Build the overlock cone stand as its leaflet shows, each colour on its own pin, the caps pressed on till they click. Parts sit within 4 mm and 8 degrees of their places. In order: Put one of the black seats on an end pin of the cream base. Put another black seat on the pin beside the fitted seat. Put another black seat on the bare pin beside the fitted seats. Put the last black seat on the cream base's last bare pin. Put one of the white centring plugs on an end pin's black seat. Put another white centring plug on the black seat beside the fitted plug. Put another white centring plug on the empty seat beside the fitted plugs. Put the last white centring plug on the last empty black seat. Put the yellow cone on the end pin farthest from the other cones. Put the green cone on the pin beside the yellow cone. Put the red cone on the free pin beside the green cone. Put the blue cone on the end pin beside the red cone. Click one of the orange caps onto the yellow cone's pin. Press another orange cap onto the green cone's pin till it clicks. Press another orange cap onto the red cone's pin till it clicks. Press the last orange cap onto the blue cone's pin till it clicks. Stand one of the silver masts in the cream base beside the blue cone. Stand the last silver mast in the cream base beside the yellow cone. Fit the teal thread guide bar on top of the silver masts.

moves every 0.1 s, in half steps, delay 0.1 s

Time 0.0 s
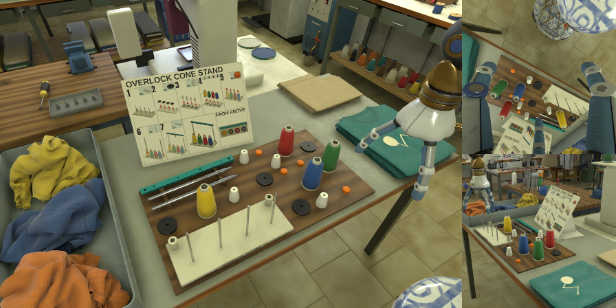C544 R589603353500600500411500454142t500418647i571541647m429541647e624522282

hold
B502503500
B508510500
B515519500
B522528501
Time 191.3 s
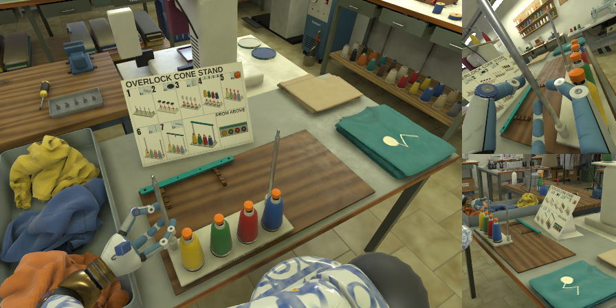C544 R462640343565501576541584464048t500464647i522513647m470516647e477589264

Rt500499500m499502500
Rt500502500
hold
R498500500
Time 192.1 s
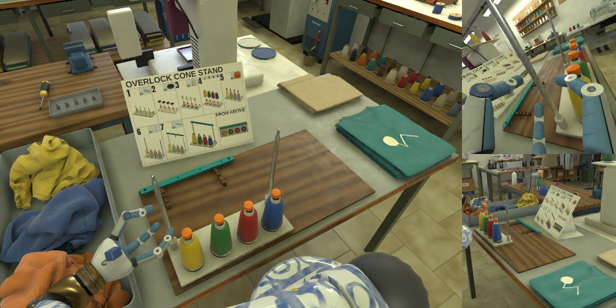C544 R457640339566503575539584462060t500462646i533519647m467519647e476590264

R439496515478508520500
R457496544476510524500
R475498562476510526500
R484500570474510528500e497478564
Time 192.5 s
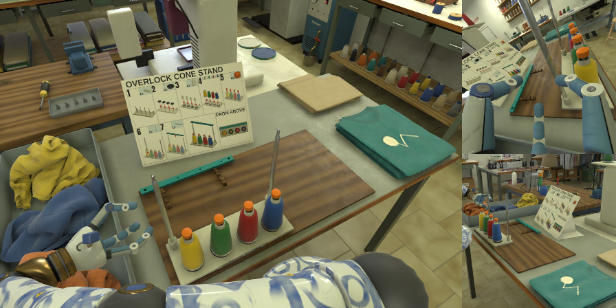C544 R446639344568524569524581447060t500462646i533519647m467519647e474591275

R490502569474510528500
R495504567476508528500
R501508566476508528500
R507510566476510528500
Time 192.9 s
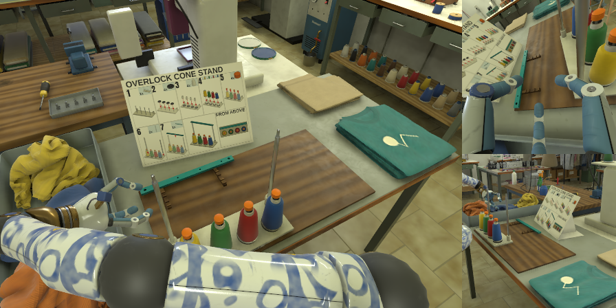C544 R444641358565550557504573431060t500462646i533519647m467519647e473586289

R511512565478510530500
R517514565478510530500
R523516564478510530500
R529518564480510530500
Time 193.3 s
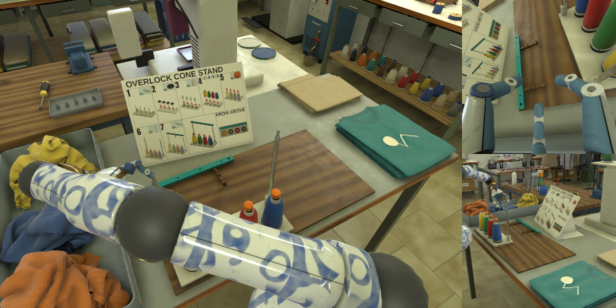C544 R446645371557571542485559421060t500462646i533519647m467519647e477579303

R533520563480510530500
R535520561481508532500
R535522563481508532500
R537522563481510534500
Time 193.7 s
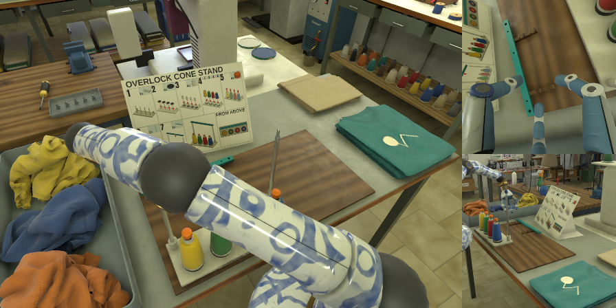C544 R453650385542587526468541415060t500462646i533519647m467519647e483571315

R538524565483510534500
R537524563483510534500
R539524561483510532500e545494562
R539524563485510533500
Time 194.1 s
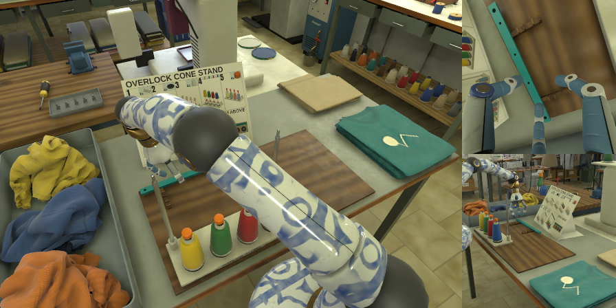C544 R460656398521597511454520414060t500462646i533519647m467519647e492566330

R535522557487510531500
R530518548488508527500
R519512533494504519500
R509506515497502508500
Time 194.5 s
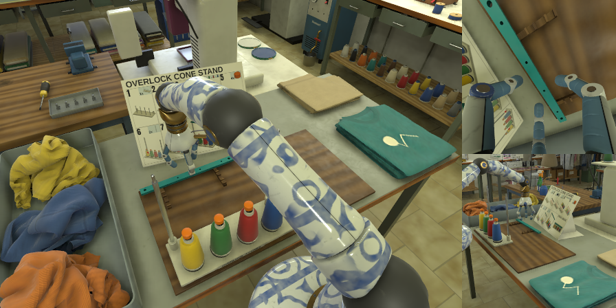C544 R466660409502600501446502416060t500462646i533519647m467519647e502567342

hold
hold
hold
Rt500495500i504503500m495503500
Rt500489500i509505500m490506500
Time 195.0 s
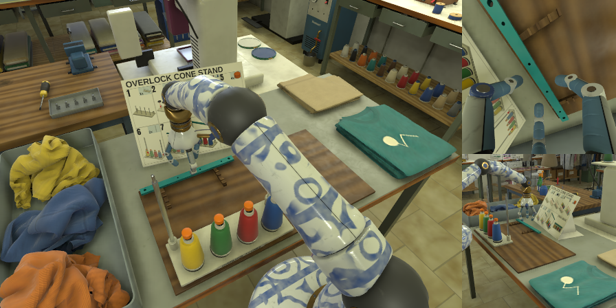C544 R466661410500600500446500416060t500462646i533519647m467519647e504568345

Rt500484500i513508500m486508500
Rt500483500i516509500m484509500
Rt500482500i516509500m484509500
Rt500482500i516509499m484509499
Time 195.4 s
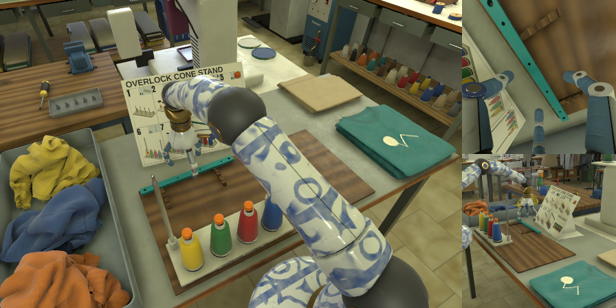C544 R466661410500600500446500416096t500443646i548528647m452528647e504568345

Rt500482500i516509499m484509499
Rt500485501i516509500m485509500
Rt500492501i511506500
Rt500494500m495503500
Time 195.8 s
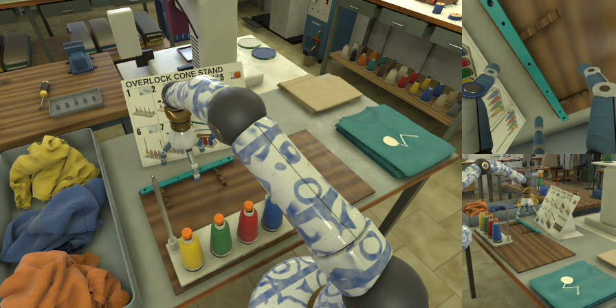C544 R466661410500600500446500416142t500421647i569540647m431539647e504568345

Rt500497499
Rt500499499
Rt500509500i495497500m505497500
Rt500513500i490494500m510494500
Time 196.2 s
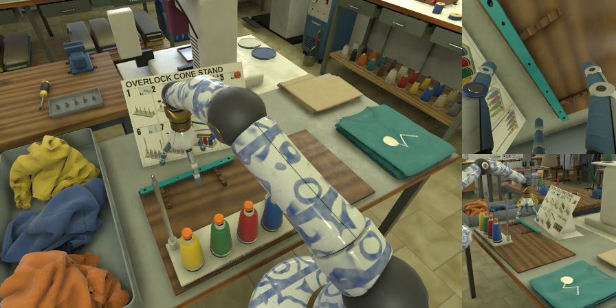C544 R466661410500600500446500416142t500418647i571541647m429541647e504568345

Rt500511500i490495500m510494500
Rt500508499i491495499m509495499
Rt500505500i491495500m509495500
Rt500505500i491495500m510494500
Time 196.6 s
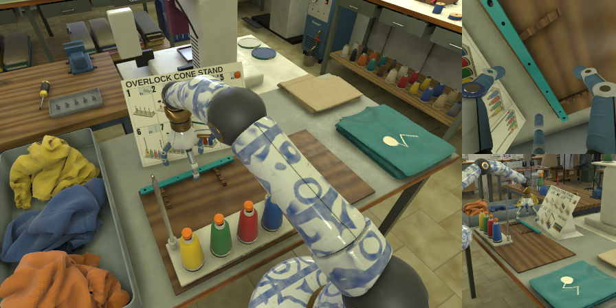C544 R466661410500600500446500416118t500433647i558534647m442533647e504568345

Rt500505500i490494500m510494500
Rt500506500i490494500m510494500
Rt500507500i490494500m510494500
Rt500508500i490494500m510494500
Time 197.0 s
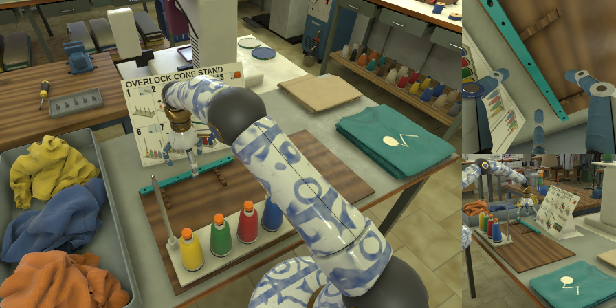C544 R466661410500600500446500416096t500439647i547527647m454527647e504568345

Rt500508500i490494500m510494500
Rt500509500i490494500m510494500
Rt500509500i491495500m505498500
Rt500510500i495497500m505498500
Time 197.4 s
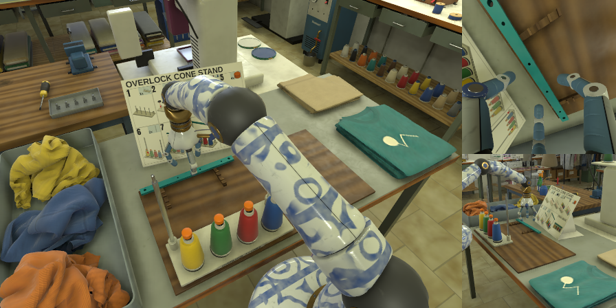C544 R466661410500600500446500416071t500450647i535520647m465520647e504568345

Rt500512500i496498500m504498500
Rt500502500i496498499m504497499
Rt500511497i484491494m517490494
Rt500504500i499500500m501500500
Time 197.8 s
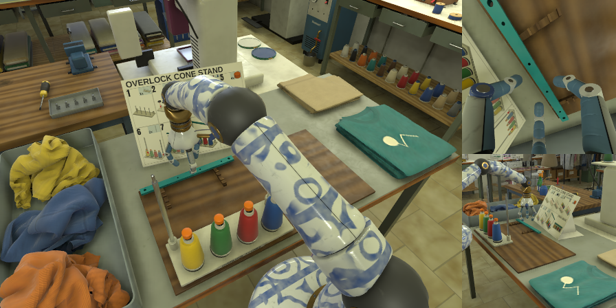C544 R466661410500600500446500416057t500460647i529517646m470517646e504568345

Rt500509498i494496498m507496498
Rt500500501i508504502m492504502
hold
hold
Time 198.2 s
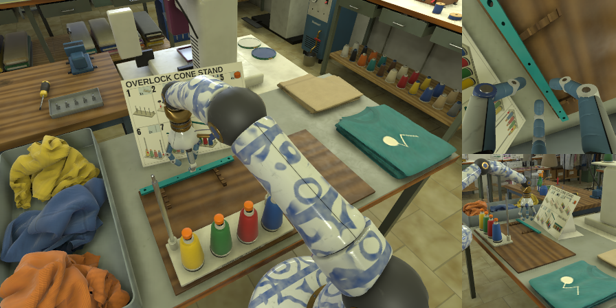C544 R466661410500600500446500416046t500467646i526515645m474515645e504568345

R500516502i503502501m497502501
R498532502
R498538502
R500536502
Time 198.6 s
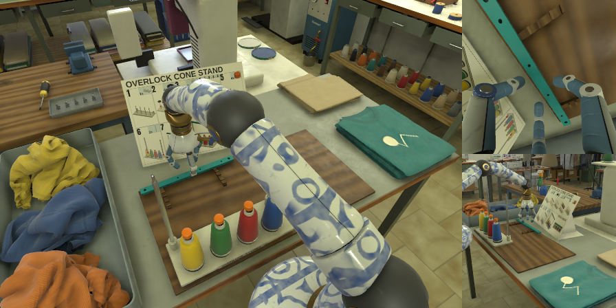C544 R466665410500600500446500416054t500465646i530517646m470517646e503570346

R500534502
R500530500
R502520498
R502510496
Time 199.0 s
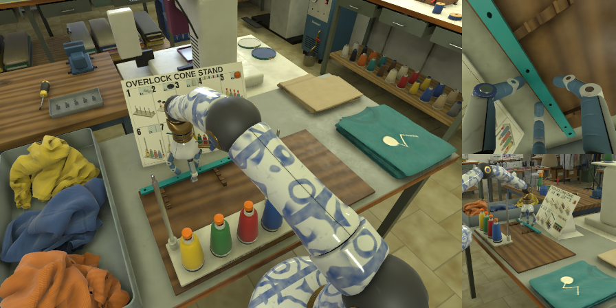C544 R466672411500600500446500416054t500465646i531518647m469518646e503574347

R502504498
hold
hold
Ri494497502
hold
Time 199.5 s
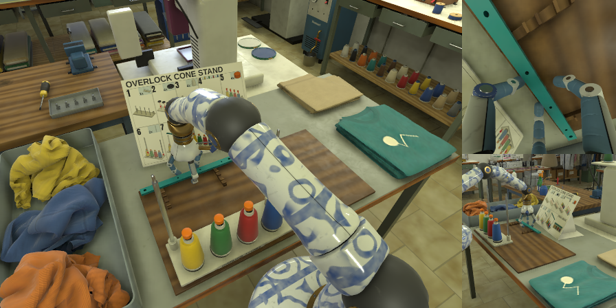C544 R466673410500600500446500416054t500465646i531518647m469518646e503574347

hold
Ri494497501
Ri494497501
Ri494497501
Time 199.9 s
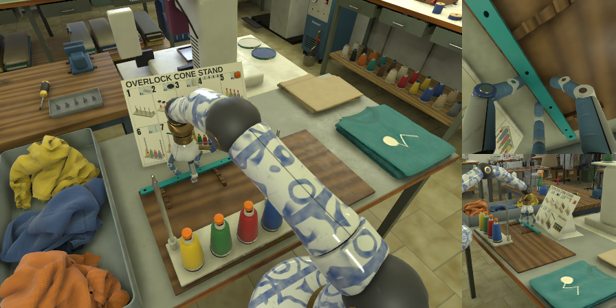C544 R466673410500600500446500416050t500465646i525514649m469518646e503574347

Ri493496500
Ri492495499
Ri492495498
Ri491494498
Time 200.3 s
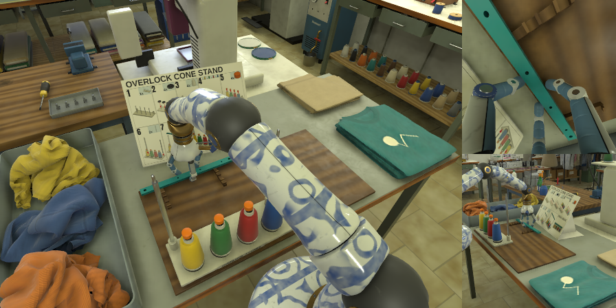C544 R466673410500600500446500416044t500465646i517510649m469518646e503574347

Ri491494497
hold
R500496500m502501500
R500472498
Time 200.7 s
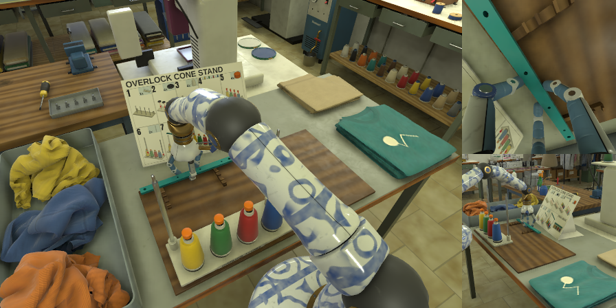C544 R466673410500600500446500416042t500464647i514508649m468516647e503574347

R502444498
R505418492
R511404483
R517400468e516428456
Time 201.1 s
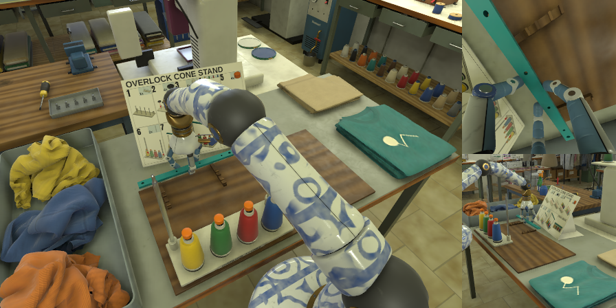C544 R467663410500600500446500416042t500464647i514508649m468516647e504567345

R525402458
R528410450
R533416443
R537416439
